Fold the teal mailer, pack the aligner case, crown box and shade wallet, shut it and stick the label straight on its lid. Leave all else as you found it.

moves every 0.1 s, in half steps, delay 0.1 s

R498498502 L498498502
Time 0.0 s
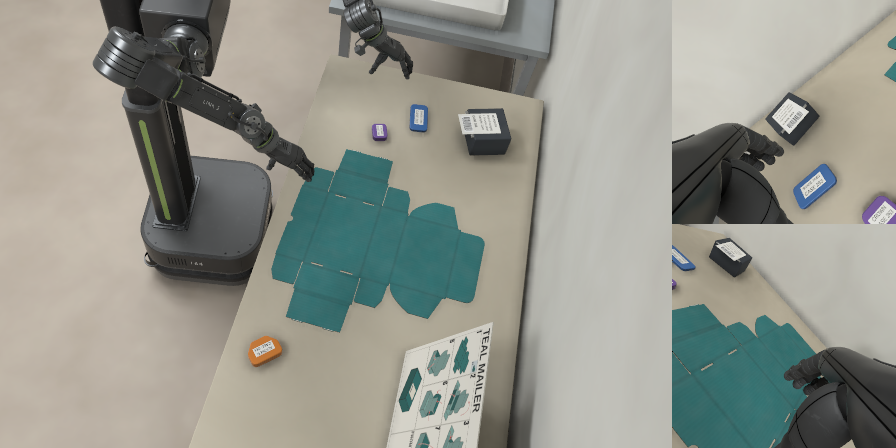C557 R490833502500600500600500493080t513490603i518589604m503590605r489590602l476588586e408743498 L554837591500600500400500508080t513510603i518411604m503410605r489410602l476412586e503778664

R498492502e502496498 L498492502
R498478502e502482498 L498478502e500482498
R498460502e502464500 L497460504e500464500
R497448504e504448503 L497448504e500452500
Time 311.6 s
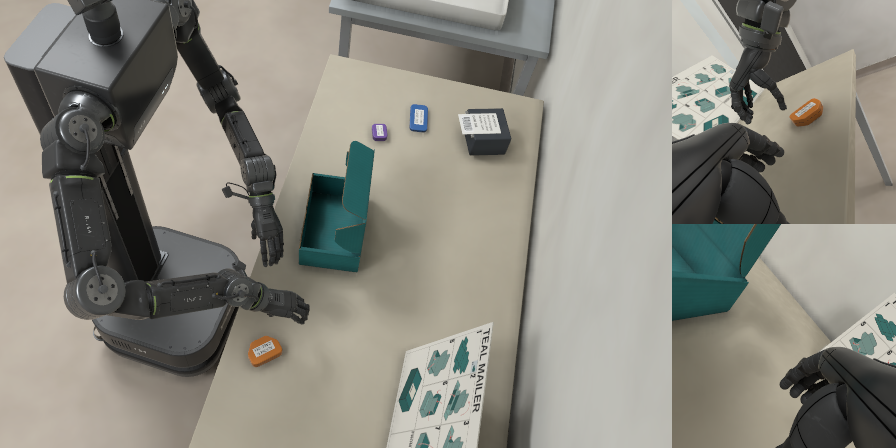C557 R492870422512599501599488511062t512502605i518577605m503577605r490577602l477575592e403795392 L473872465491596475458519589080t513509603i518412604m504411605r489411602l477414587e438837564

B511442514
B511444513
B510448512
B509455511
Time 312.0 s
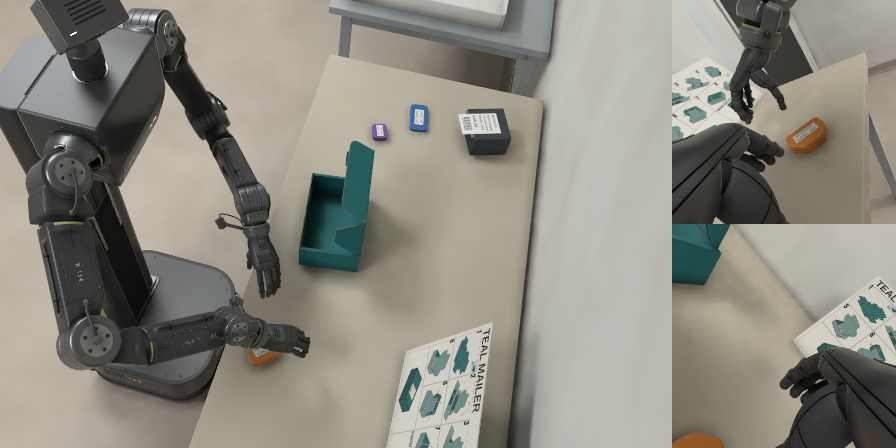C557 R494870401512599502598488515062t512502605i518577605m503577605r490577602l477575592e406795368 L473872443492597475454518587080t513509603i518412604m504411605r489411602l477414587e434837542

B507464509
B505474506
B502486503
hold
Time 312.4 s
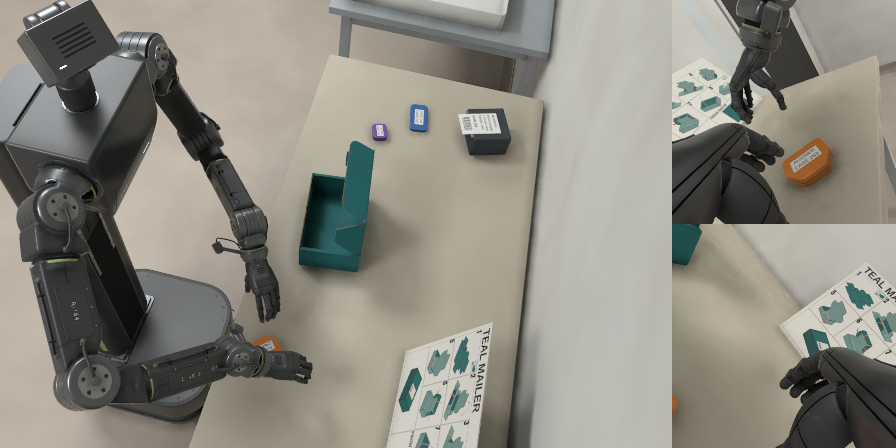C557 R495870387512599502598488517062t512502605i518577605m503577605r490577602l477575592e408795352 L473872429493597475452518586080t513509603i518412604m504411605r489411602l477414587e432837527

hold
hold
hold
hold
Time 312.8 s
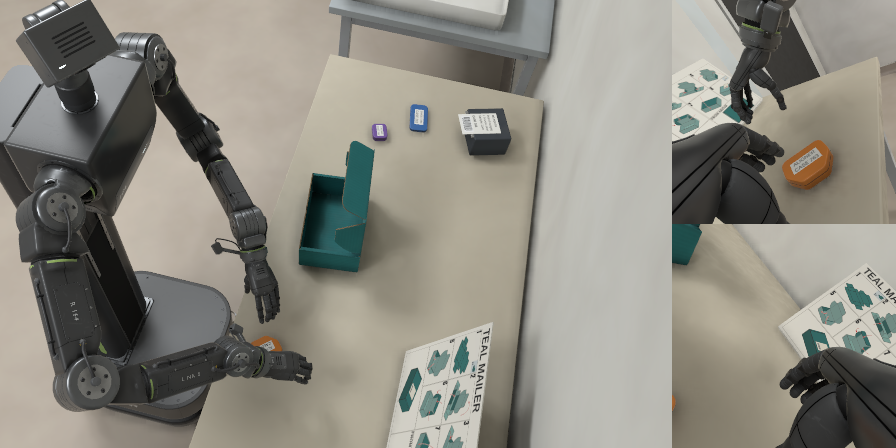C557 R495870388512599502598488517062t512502605i518577605m503577605r490577602l477575592e408795351 L473871429493596475452519586080t513509603i518412604m504411605r489411602l477414587e432837526

hold
hold
hold
L510496461513498496500
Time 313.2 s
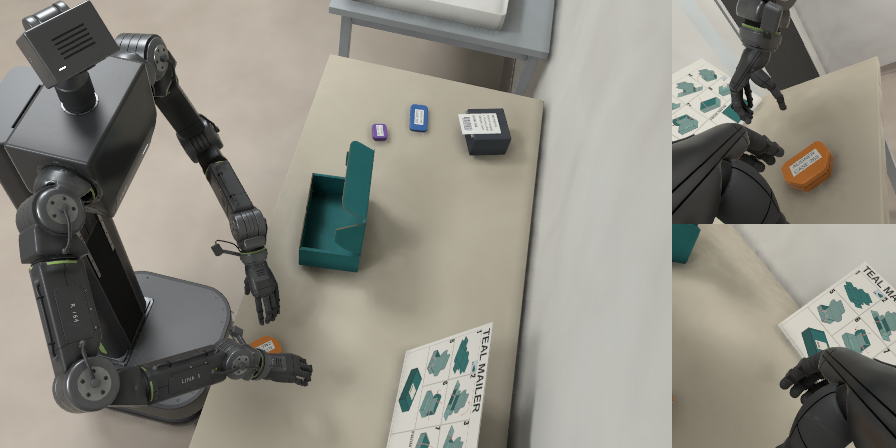C557 R495870387512599502598488517062t512502605i518577605m503577605r490577602l477575592e408795351 L473872428493597475452518586080t513509603i518412604m504411605r489411602l477414587e432837526

L521496418528498492500
L529500381538496490500e554466349
L530506377542496488500e570446349
L522504412532496489500e558450392
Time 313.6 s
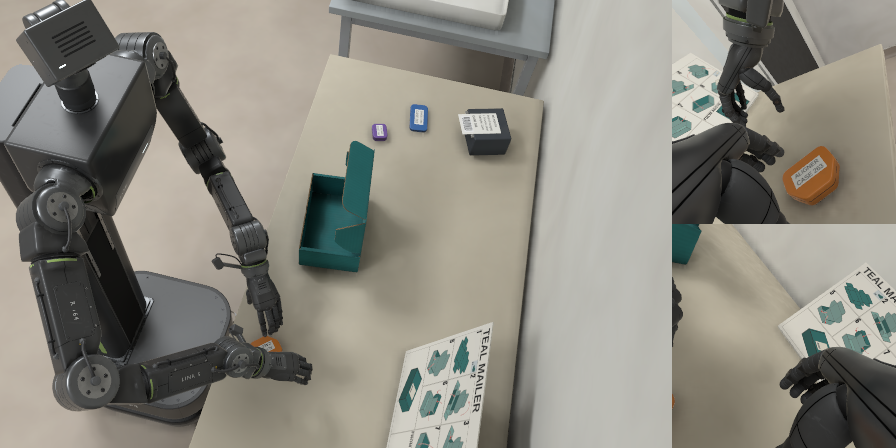C557 R495870387512599502598488517062t512502605i518577605m503577605r490577602l477575592e408795351 L476872419495599486452510587080t513509603i518412604m504411605r489411602l477414587e436836513

L513500455e536468441
hold
hold
L498498502
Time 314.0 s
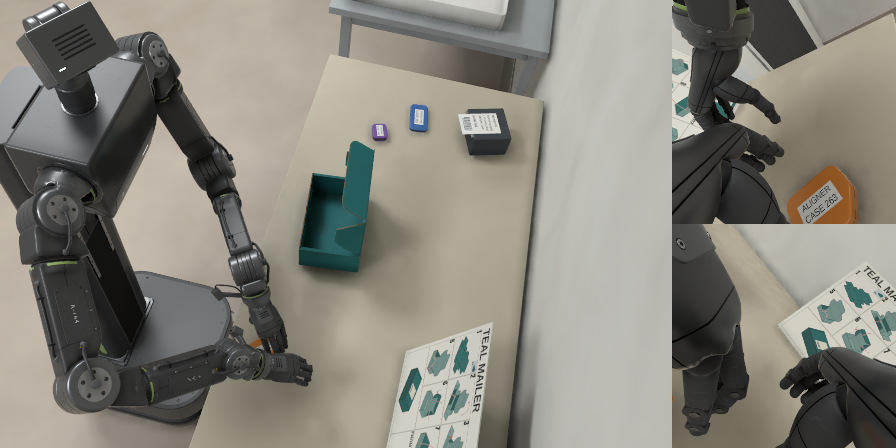C557 R495870387512599502598488517062t512502605i518577605m503577605r490577602l477575592e408795351 L479873408500600500450500587080t513509603i518412604m504411605r489411602l477414587e443830500

hold
hold
hold
R498498500
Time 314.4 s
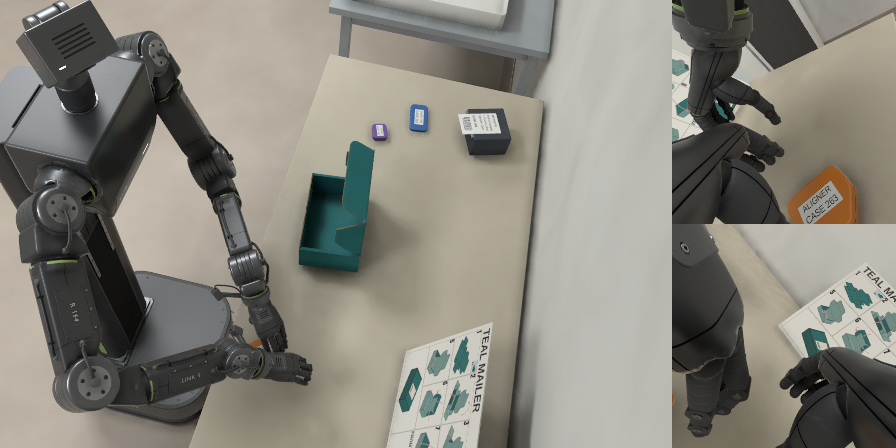C557 R495870387512599502598488517062t512502605i518577605m503577605r490577602l477575592e408795351 L479873408500600500450500587080t513509603i518412604m504411605r489411602l477414587e443830499

hold
hold
hold
L492528499500498500500e509494497
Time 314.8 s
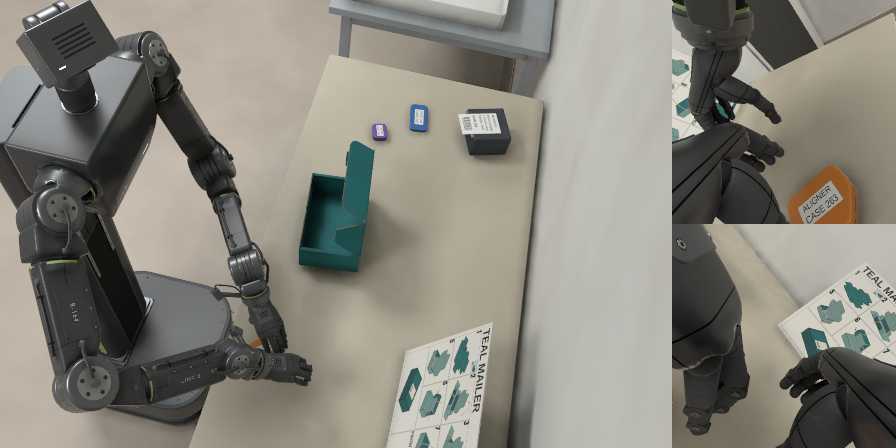C557 R495870387512599502598488517062t512502605i518577605m503577605r490577602l477575592e408795351 L479873408500600500450500587080t513509603i518412604m504411605r489411602l477414587e443830499

L488554496500496500500e513492496
L490570496e517488495
L494566499e519488493
L498554502e517488493
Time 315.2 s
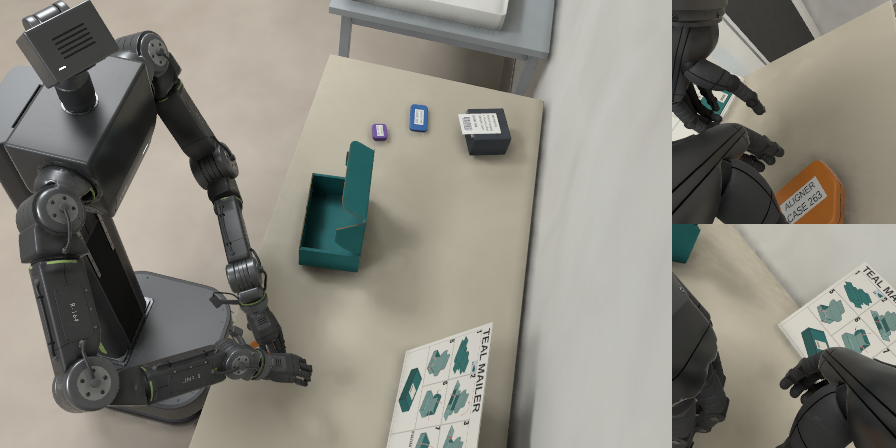C557 R495870386512599502598488517062t512502605i518577605m503577605r490577602l477575592e408795351 L478881407500600500449500586080t513509603i518412604m504411605r489411602l477414587e444829499

L497540504e513490494
L499524504
hold
hold
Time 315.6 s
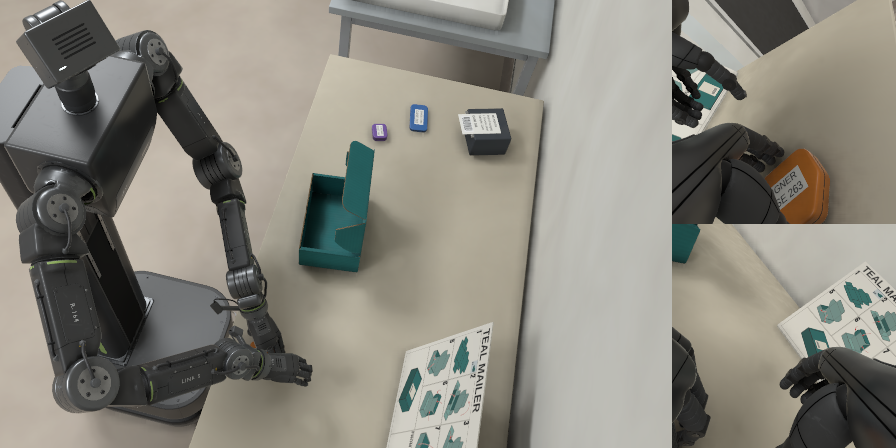C557 R495870386512599502598488517062t512502605i518577605m503577605r490577602l477575592e408795351 L478888407500600500449500586080t513509603i518412604m504411605r489411602l477414587e447827498

Lt500496501i500502501m500503500r500502500l500503501
L498498502i500505501m500505500r500504500
Lt500495501i500501500m500501500r500504500
Lt500490502i500502501m500501501
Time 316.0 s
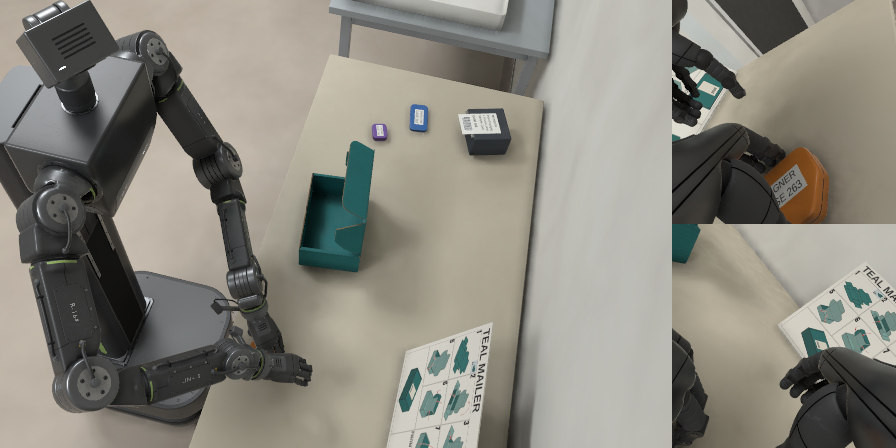C557 R495870386512599502598488517062t512502605i518577605m503577605r490577602l477575592e408795351 L478888407500600500449500586078t513506604i518416606m504415605r489414602l477418589e447827498

Lt500497500i500500499m500504500r500503500l499500500
Lt500497500r500504500l499501501
Li500502499m500504500r500504500
Li500503499m500504500r500503500
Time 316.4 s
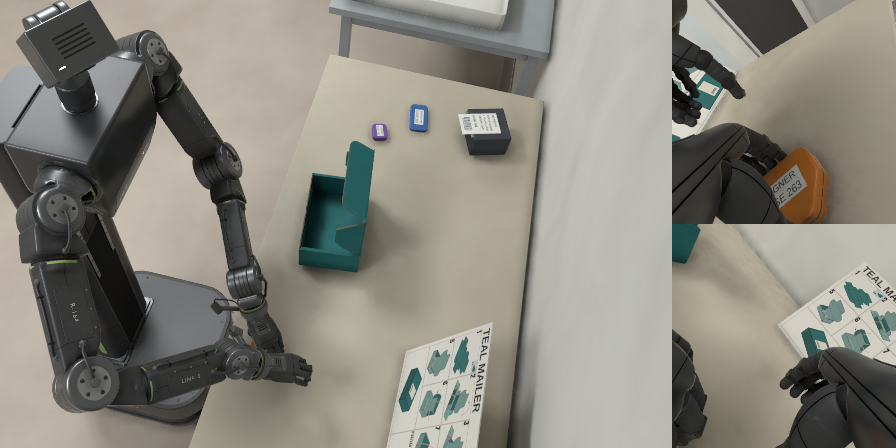C557 R495870386512599502598488517062t512502605i518577605m503577605r490577602l477575592e408795351 L478888407500600500449500586070t513501605i517418606m504418605r490418602l477420590e447827498

Lt500497500i500502500m500502500r500502500
Lt500499500i500502500m500502500
Lt500497500i500503500r500505500l500504501
Lt500491500i500507500m500503500r500506500l500505502
Lt500497500i500504500m500505500r500503500l500502501
Lt500494499i500508500m500510500r500506500l500505501
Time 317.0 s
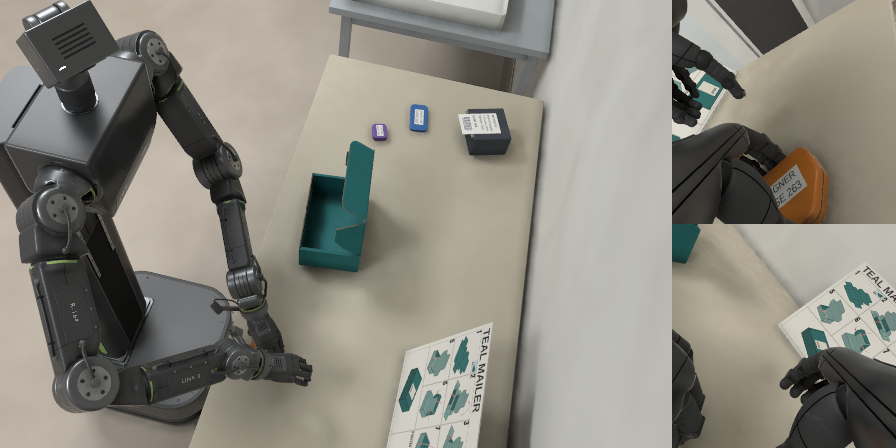C557 R495870386512599502598488517062t512502605i518577605m503577605r490577602l477575592e408795351 L478888407500600500449500586058t513494605i517425605m504422605r490425602l477424591e447827498

Lt500503499i500501500m500512500r500511500l500509500
Lt500500499i500501500m500505500r500506500l500505500
Lt500490500i500503500m500498499r500500499
Lt500480499i500507500m500497499r500500499
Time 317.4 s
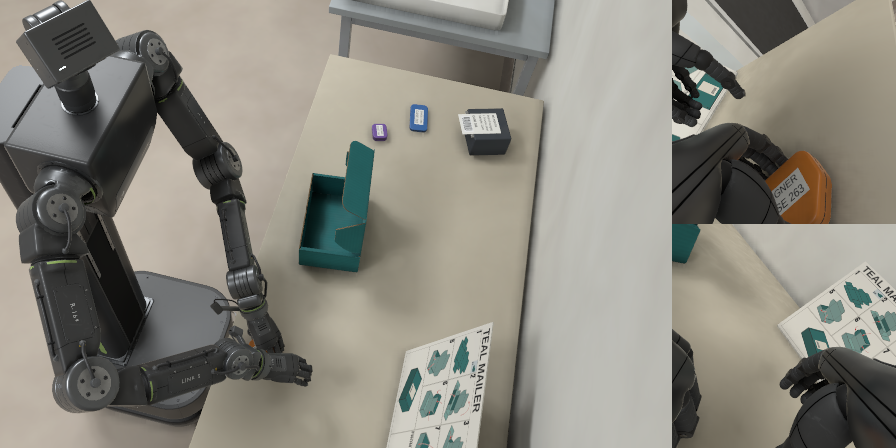C557 R495870386512599502598488517062t512502605i518577605m503577605r490577602l477575592e408795351 L478888407500600500449500586056t514498604i517427605m504430606r489431603l477431592e447827498

Lt500477499i500509500m500500499r500501500
Lt499481499m500503500r500502500
Lt499481498i500512499m500507500l500503500
Li500513499
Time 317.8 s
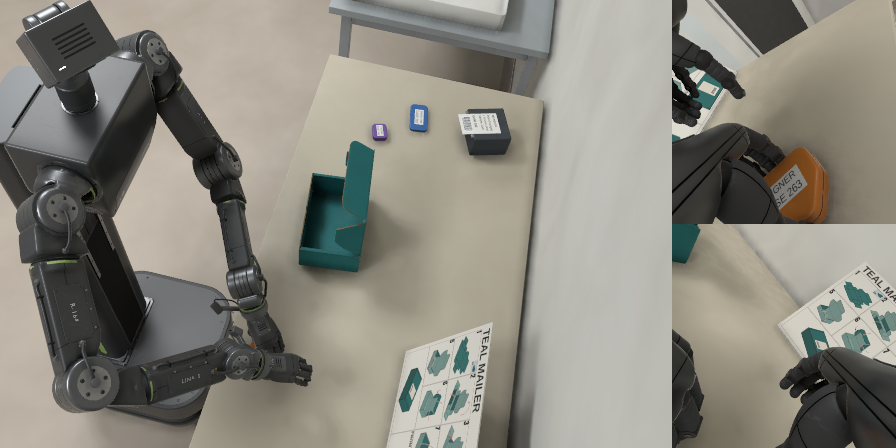C557 R495870386512599502598488517062t512502605i518577605m503577605r490577602l477575592e408795351 L478888407500600500449500586053t514493605i517427605m503427605r489427602l477430592e447827498

L500496502l500502500
L500486502m500505499l500502500
L500472502e517492507
L498450502e536482514
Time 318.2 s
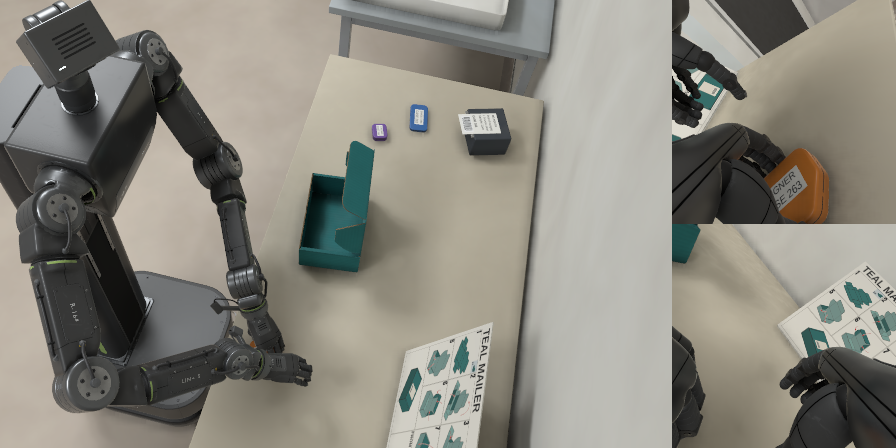C557 R495870386512599502598488517062t512502605i518577605m503577605r490577602l477575592e408795351 L478887407500600500449500586053t513493605i518428605m503428605r489428602l477432591e447827498

L498432502e552470518
L499418504e550468518
L497416504e540472514
L497436504
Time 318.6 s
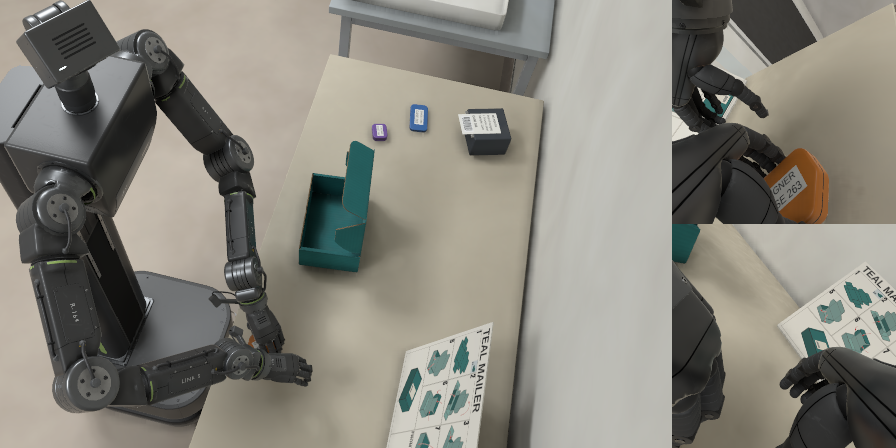C557 R495870386512599502598488517062t512502605i518577605m503577605r490577602l477575592e408795351 L478876407500600500449500586053t513493605i518428605m503428605r489428602l477433591e453824501

hold
hold
hold
hold
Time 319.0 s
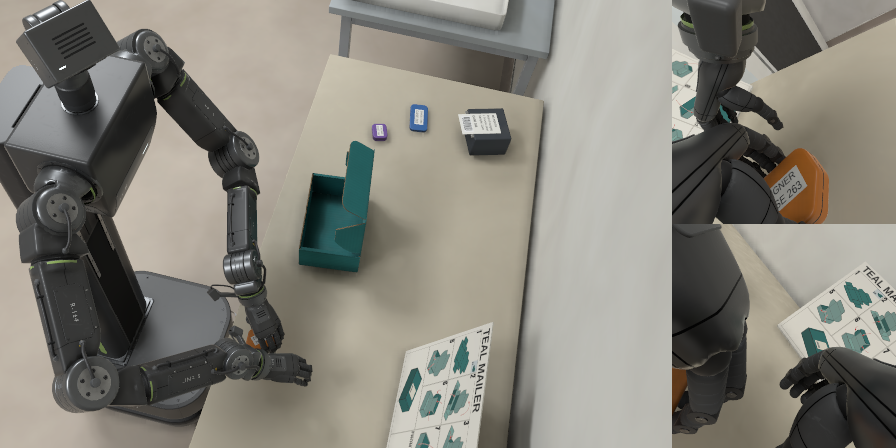C557 R495870386512599502598488517062t512502605i518577605m503577605r490577602l477575592e408795351 L478870407500600500449500586053t513493605i518428605m503428605r489428602l477433591e456822502

hold
hold
R499498504 Lt499480498r501503500l500499500
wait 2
R497498504
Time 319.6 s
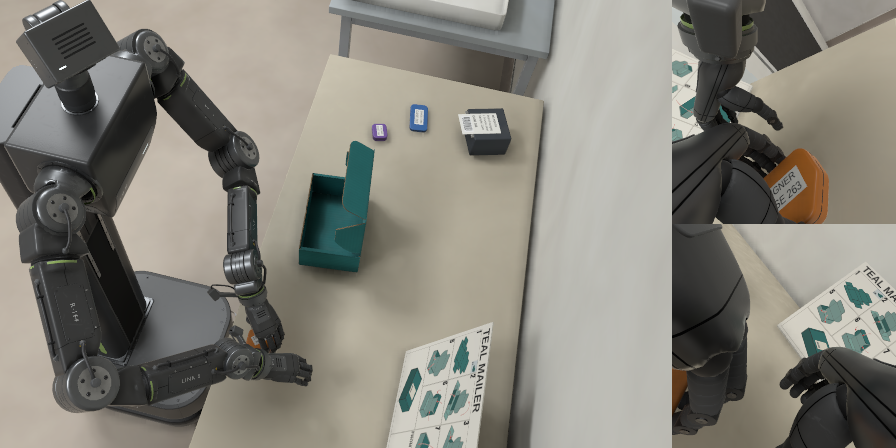C557 R495870387512599502598488517062t512502605i518577605m503577605r490577602l477575592e408795351 L478870407500600500449500586053t512493605i518428605m503428605r490427602l477432591e456822502

Lr500502500l500501500
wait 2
R490490472494508501500 L517488543500490500500
R485482443488514502500 L533480584500480500500
R481476418487514508500 L548476619500472500500
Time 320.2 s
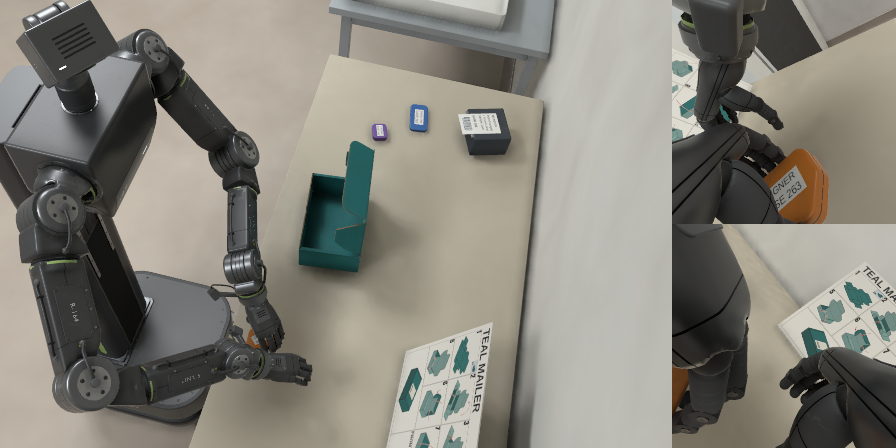C557 R495870386512599501598488517062t512502605i518577605m503577605r490577602l477575592e408795351 L478870408500600500448500585053t512493605i518428605m503427605r490427602l477432591e456822503

R482474408490508511500 L550476631500472500500
R481478402497502504500 L551480636500472500500e509498613
R479484404501498492500 L551484636500472500500
R481490428 L551484638500470500500
